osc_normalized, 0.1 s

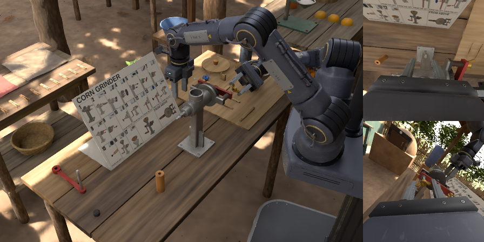R 395 -39 1015, 25 97 0, 75 -19 64, 41. L 567 107 1044, 0 0 -100, -25 -97 0, 43. Base. Camera 93 1148 1856, 32 -70 -64, -91 -41 -1

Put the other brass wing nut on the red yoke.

[-0.001, 0.002, 0.001, 0.000, 0.000, 0.000, 0.43, 0.000, 0.000, 0.000, 0.000, 0.000, 0.000, 0.21, 0.000, 0.000, 0.000]
